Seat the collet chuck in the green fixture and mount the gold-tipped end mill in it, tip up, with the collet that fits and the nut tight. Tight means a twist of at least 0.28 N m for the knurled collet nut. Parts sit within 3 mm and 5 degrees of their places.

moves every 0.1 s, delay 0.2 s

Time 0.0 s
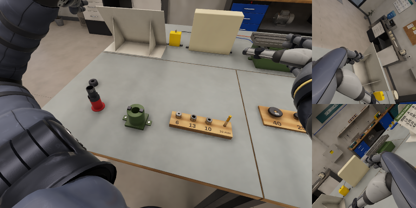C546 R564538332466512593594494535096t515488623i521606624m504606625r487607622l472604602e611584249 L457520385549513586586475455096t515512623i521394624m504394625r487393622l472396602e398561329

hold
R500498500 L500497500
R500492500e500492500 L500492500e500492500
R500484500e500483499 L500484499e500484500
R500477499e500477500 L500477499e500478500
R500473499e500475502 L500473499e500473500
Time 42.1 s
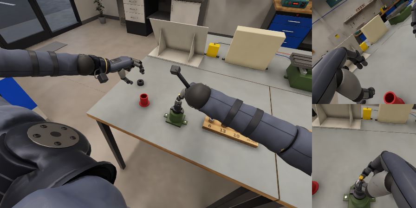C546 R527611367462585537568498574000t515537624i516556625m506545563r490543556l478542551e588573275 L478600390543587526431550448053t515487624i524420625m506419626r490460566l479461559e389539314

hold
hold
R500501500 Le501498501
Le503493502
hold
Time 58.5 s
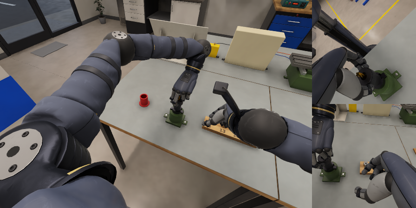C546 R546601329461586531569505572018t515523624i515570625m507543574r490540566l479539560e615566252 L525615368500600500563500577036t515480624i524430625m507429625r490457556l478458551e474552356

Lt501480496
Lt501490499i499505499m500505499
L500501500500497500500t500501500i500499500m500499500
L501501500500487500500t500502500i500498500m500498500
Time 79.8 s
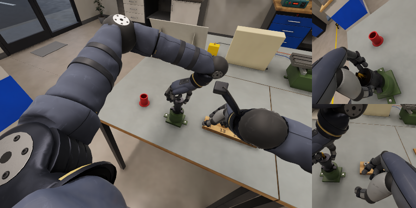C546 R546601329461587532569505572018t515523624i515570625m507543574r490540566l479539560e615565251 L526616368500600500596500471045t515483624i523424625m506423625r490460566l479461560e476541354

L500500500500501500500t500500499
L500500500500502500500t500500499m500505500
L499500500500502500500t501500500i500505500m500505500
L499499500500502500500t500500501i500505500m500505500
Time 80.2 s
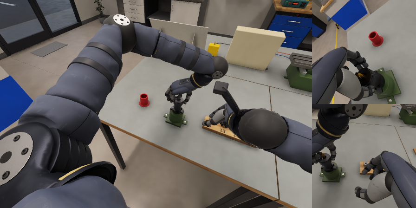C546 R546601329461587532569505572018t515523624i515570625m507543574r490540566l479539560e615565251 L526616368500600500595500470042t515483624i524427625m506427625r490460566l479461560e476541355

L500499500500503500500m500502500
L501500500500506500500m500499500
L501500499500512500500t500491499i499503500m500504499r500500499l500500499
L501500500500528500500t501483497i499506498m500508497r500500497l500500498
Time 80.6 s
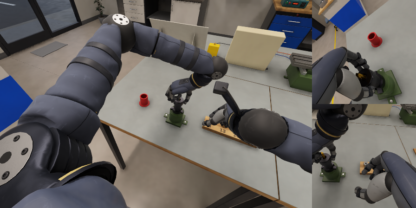C546 R546601329461587532569505572018t515523624i515570625m507543574r490540566l479539560e615565251 L525616368500600500594500467039t515485625i524431625m506430626r490460566l479461560e476541355

L501500500500544500500i499507498l501500497
L500500500500551500500t500484497i499509498m500510497r500500497e471488501
L500499500500552500500t500483497i499510498m500510497r500500497l501499497
L500500500500553500500t500480496i499511498m500511497e458494500
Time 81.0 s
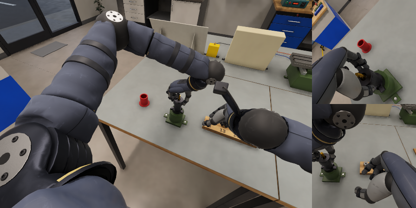C546 R546601329461586532569505572018t515523624i515570625m507543574r490540566l479539560e615565251 L526616368500600500574500433036t516482625i524431625m506430625r490460564l479461558e471539355

L500500499499553500500t500478495i498511497m500512496r500500497l500500498
L499500499499553500500r500500497l500500498e446510497
L499500499500552499500t499478495l500500498
L499500498500551499500r500499497l500499498e446521492
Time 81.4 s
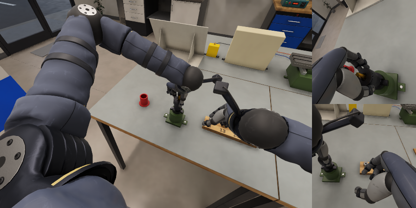C546 R546601329461586532569505572018t515523624i515570625m507543574r490540566l479539560e615565251 L526616368499600500505500400036t516482625i524432626m506431625r490460561l479460555e454536355

L498500499500550500500
L498500499499545500500
L498500499499538500500i499512497r499499499l500499499
L498501500499534500500
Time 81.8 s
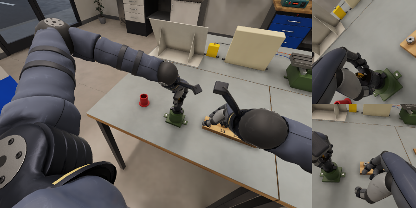C546 R546601329461586532569505572018t515523624i515570625m507543574r490540566l479539560e615565251 L526616368499600500442500418036t517482625i524432626m506431626r491459558l479460553e433543352

L498500500499532500500e493498497
L498500500499531500500r500499499l500499499
L498500501499531500500
L498500501499532500500
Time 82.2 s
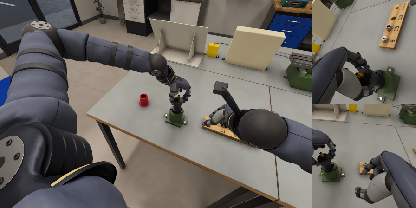C546 R546601329461586532569505572018t515523624i515570625m507543574r490540566l479539560e615566251 L526616367499600501405499468035t516482625i524432626m506431626r490458557l478459551e427543350

L498500501499535500500
L498500501498537500500
L498500501498541501500
L498500501499547501500e536509512
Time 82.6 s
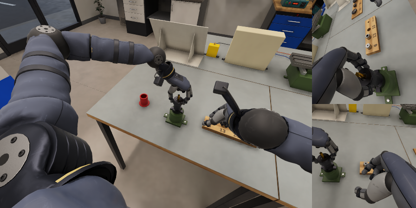C546 R546600329461586532569505572018t515523624i515570625m507543574r490540566l479539560e615565252 L526616368500600502401500516035t516482625i525432626m506431626r490457556l478458551e429547352

L498500501499552501500
L499500502499553501500e550504510
L499500502499553501500
L499500502500553501500
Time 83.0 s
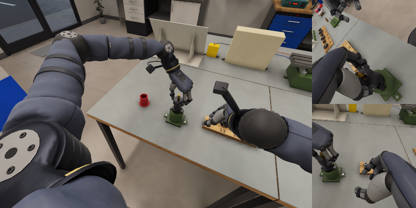C546 R546601329461586532569504572018t515523624i515570625m507543574r490540566l479539560e615565252 L526616367500600501433499575035t516481624i525432626m506431626r490457556l478458551e442552356

L499500502500553501500e548499500
L499500502500553501500
L500500502500553501500
L500500502500552502500e533494495
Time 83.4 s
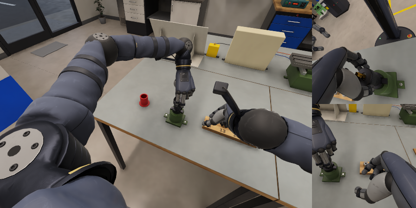C546 R546601329461587532569504572018t515523624i515570625m507543574r490540566l479539560e615566252 L526617367501600500496500600035t516481624i525432626m506431626r490457556l478458551e463553358

L500500502501546502500
L501499501501536501500
L501499501500522501500
hold
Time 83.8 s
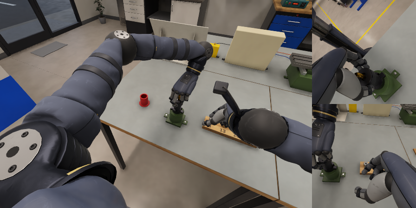C546 R546601329461587532569504572018t515523624i515570625m507543574r490540566l479539560e615565252 L525617368500600500572500570035t515481624i524432626m506430626r490457556l478458551e476551356

L501499501500502500500
hold
L500500500500500500500
hold
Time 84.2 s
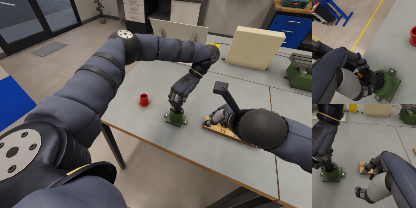C546 R546601329461587532569505572018t515523624i515570625m507543574r490540566l479539560e615565251 L525617368500600500584501554035t514481624i524432626m506430626r490457556l478458551e477551356

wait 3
L500500500
hold
Lt502479495
hold
Lt502486497i499507498m500508497
L501500501500498500500t500497500i500502500m500502500
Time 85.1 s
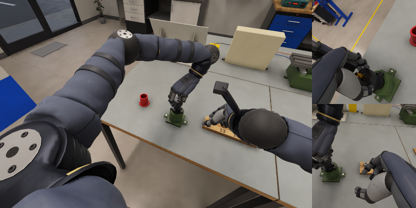C546 R546601329461587532569505572018t515523624i515570625m507543574r490540566l479539560e615565251 L525617367500600500584501553035t514482624i524432626m506430626r490457556l478458551e477551356

L501499501501494500500t500501500i500499500m500499500
L501499501501485500500t500502500i500497500m500498500
L501500500500474500500t500503500i500497500m500497500
L501501500500461499500t500504500i500496500m500497500e486504503
L500500499500452499500t500502500m500497500
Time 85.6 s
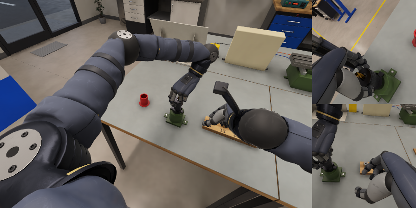C546 R546601329461587532569505572018t515523624i515570625m507543574r490540566l479539560e615565252 L525616368499600501578500562039t514483624i525430626m506428626r490457556l478458551e477551356

L500499500500448500500t501500500i499498500
L499500499500448500500e462502503
L500500499500448499500t501498500i499497499m500499499r500503503l500501501
L500500499500448499500t500498500l501503503e451498498
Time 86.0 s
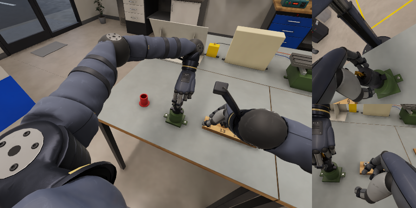C546 R546601329461586532569505572018t515523624i515570625m507543574r490540566l479539560e615566251 L526617368499600501524500597046t514486624i525426626m506424626r490457556l478458551e468554357

L500500500500448499500i500498500r500501506l501502505
L500499500500448499500r500500504l500501503
L500499500500448499500t500499500r500501503l500500502e454492490
L500499499500450499500r500500502l500500502
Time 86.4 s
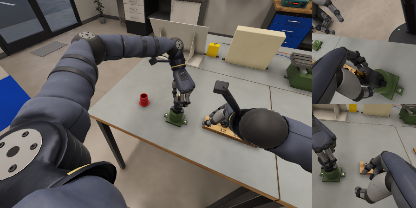C546 R546600329461586531569505572018t515523624i515570625m507543574r490540566l479539560e615565251 L526616368499600500450499586046t515484624i524424625m506424625r490460559l479460553e449553357

L500499498501455499500r500500502
L500500499501460499500r500500502e478487491
L500500500500464499500r500500502l500500502
L500500500500467500500r500500502
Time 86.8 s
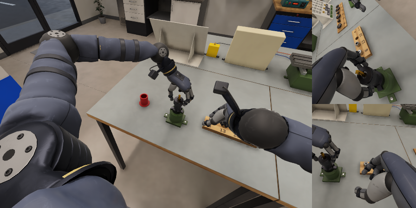C546 R546600329461587532569505572018t515523624i515570625m507543574r490540566l479539560e615565251 L526616368499600500405499531045t515483624i524423626m506423625r490460563l478460556e432550353

L500500499500469500500
L501500499500469500500l501500501e495500498
L501500499500467500500e498514501
L500500500500464500500r500500501e502521503
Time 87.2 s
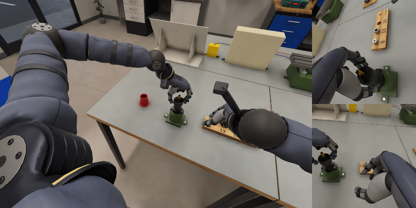C546 R546601329461587532569505572018t515523624i515570625m507543574r490540566l479539560e615566251 L526617368499600500402499481045t515483624i524423626m506423625r490460565l478460558e428544350

L500499502501460500500l500500501e507518505
L500500501501455500500
L501499501501450500500
L502499500501448500500
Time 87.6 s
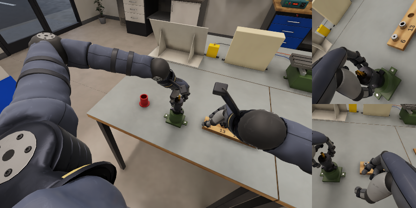C546 R546601329461587532569505572018t515523624i515570625m507543574r490540566l479539560e615566251 L526617368499600499419499441045t515483624i524423626m506423625r490460566l479460559e428552351

L501500500500447500500e549499512
L500500500500447501500e553495509
L499500500500448501500
L500500500500448501500e547499503
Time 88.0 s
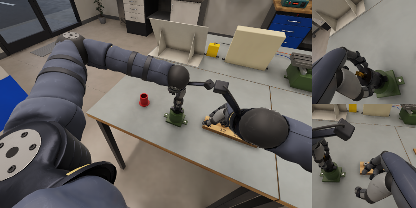C546 R546600329461587532569505572018t515523624i515570625m507543574r490540566l479539560e615565252 L526616368501600500489500401045t515483624i524423626m506423625r490460566l479460560e444552356

L500501499499448501500e547484499
L499500499499447502500t501499500e546472495
L499499500500450502500e540473492
L500497500500460501500e528480493
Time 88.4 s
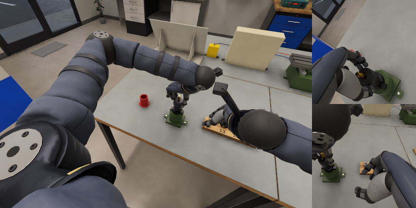C546 R546601329461587532569504572018t515523624i515570625m507543574r490540566l479539560e615566251 L526618368501600500561499421045t515484624i524423626m506423625r490460566l479460560e464550357

L500499500500473500500t500499500e517488495
L499499500500486500500
hold
hold
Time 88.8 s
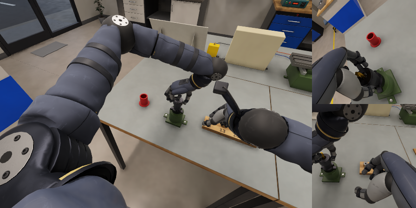C546 R546601329461586532569505572018t515523624i515570625m507543574r490540566l479539560e615565251 L525617368500600501595500468045t515483624i524423626m506423625r490460566l479460560e476541355

Li500502500m500501500
L500500500500501500500i500506500m500505500
L500500500500502500500
L500500500500502500500i500506500m500505500
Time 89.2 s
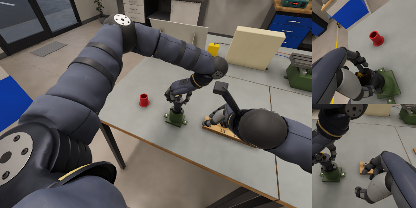C546 R546601329461587532569505572018t515523624i515570625m507543574r490540566l479539560e615565251 L525617368500600500596500472045t515484625i524424626m506424625r490460566l479460560e477541354

L500500500500502500500i500506500m500505500
L500500500500503500500i500506500m500505500
L500500500500506500500t500491499i499504499m500503499r500500499
L501500500500512500500t502475494i498511496m500509496r500500497l500500498
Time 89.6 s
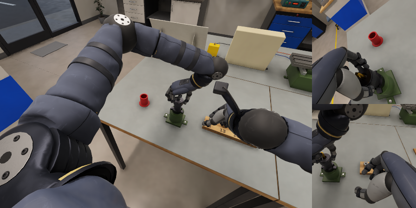C546 R546601329461587532569505572018t515523624i515570625m507543574r490540566l479539560e615565251 L526617368500600500595501470039t515484625i524430626m506429625r490460566l479460560e477541354

L501500500499529500500t503461488i497517494m499515494
L500499500500545500500t503459485i498520493m499518492r500500497l501500497e478488501
L500499500500553500500t503459485i498522493m499519492r500500497
L499499500500554500500r500500497l501499498e465487500
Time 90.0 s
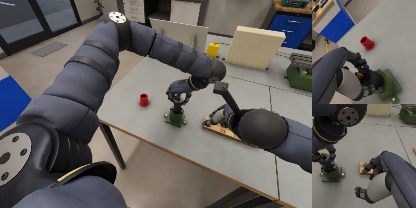C546 R546601329461586532569505572018t515523624i515570625m507543574r490540566l479539560e615565251 L526617368500600500581500441035t516481624i523431625m506430625r490460564l478460558e474540355

L499499500500555500500r500500497l500500498
L499500499500555500500r500500497l500500498e448507500
L499500499500554500500
L499500500499554499500t502460485r500499497l500499498e442520494
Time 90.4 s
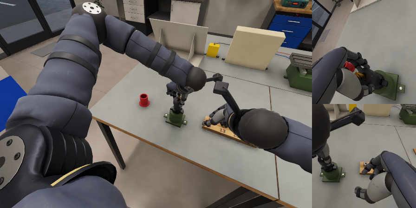C546 R546601329461586532569505572018t515523624i515570625m507543574r490540566l479539560e615565251 L526617368500600500524500403034t516480624i526433625m506431625r490460561l479460555e460535355

L499500500499553500500
L498500500500550499500
L498500500500544499500r499499499l500499498
L498500500500537500500
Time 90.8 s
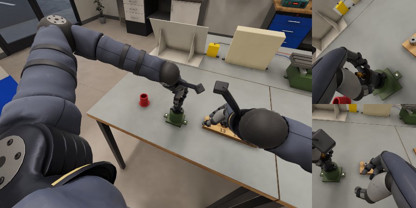C546 R546600329461586532569505572018t515523624i515570625m507543574r490540566l479539560e615565251 L526617368499600500447499415034t516480624i526432625m506430625r490460558l479459553e437541353

L498500500499533500500e491496496
L498500501499531500500i495521493m500520492r500498499
L498500502500530499500e497510500
L498500502500530500500e497523502
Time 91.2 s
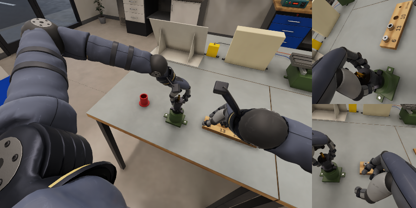C546 R546601329461586532569505572018t515523624i515570625m507543574r490540566l479539560e615566251 L526617367499600500407499464034t516480624i526432625m506430625r490459557l478458551e428542350

L498500502499530500500e500525503
L499500502499534500500e507526505
L499500502499540500500e514527508
L499500502499545500500
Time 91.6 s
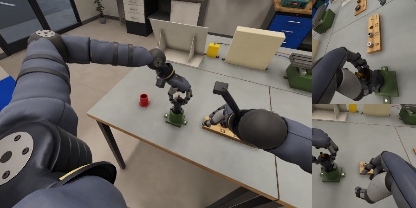C546 R546601329461586532569505572018t515523624i515570625m507543574r490540566l479539560e615565252 L526617367500600501400500508034t516480624i524432625m506430625r490457556l478458551e428549351

L499500502499549500500
L499500502499549501500t500460485
L500500502499540501500
L500499502499527500500
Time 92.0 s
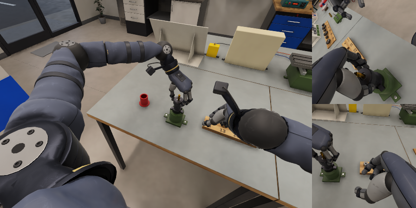C546 R546601329461587532569504572018t515523624i515570625m507543574r490540566l479539560e615565252 L526617367500600501421500562034t516480624i524432626m506430625r490457556l478458551e437558355

L500499502500513500500
hold
hold
hold
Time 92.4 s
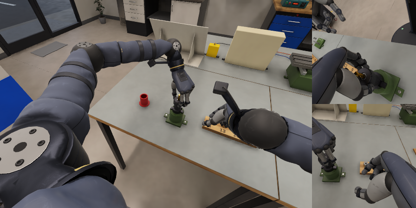C546 R546601329461587532569505572018t515523624i515570625m507543574r490540566l479539560e615565252 L526617367500600500454500589034t515480624i524432626m506430625r490457556l478458551e448560357

L500500501500509501500e509496501
L500500502500517501500
L501499502500520500500
L501499502500521500500
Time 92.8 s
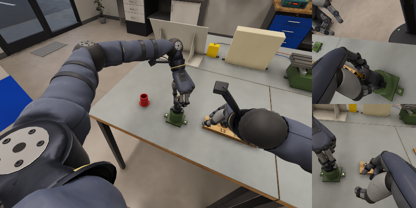C546 R546600329461587532569504572018t515523624i515570625m507543574r490540566l479539560e615565252 L526617367500600500463500593034t515480624i524432626m506430625r490457556l478458551e450559357

L500499502500521500500
L501499502500521501500
L501499501500521501500
L500499501500521500500e519496500
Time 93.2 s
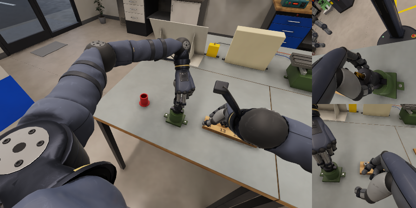C546 R546600329461587532569505572018t515523624i515570625m507543574r490540566l479539560e615565252 L525617367500600500492500600034t515480624i524432626m506430625r490457556l478458551e458559358

L500499502500522500500
L500499501500522500500
L500499501500521501500
L500499501501521501500t498461485
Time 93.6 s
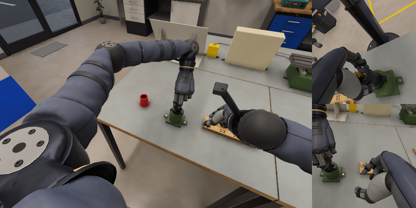C546 R546601329461587532569505572018t515523624i515570625m507543574r490540566l479539560e615566252 L525618367500600500524500597034t517480624i523431626m506430625r490457556l478458551e465559357

L500500501501516500500
L499499502500511500500t495461485i498523492
L499500500500500500500
L500500500t493461485
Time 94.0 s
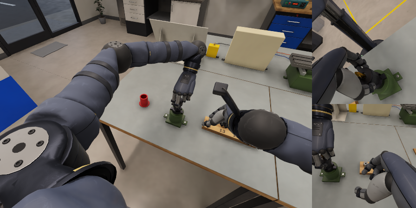C546 R546601329461586532569505572018t515523624i515570625m507543574r490540566l479539560e615566252 L525618368500600500547500588034t520480624i523431626m505431625r490457556l478458551e470559357

hold
hold
Lt493461484m501519492
hold
L500500501500505500500t492461485
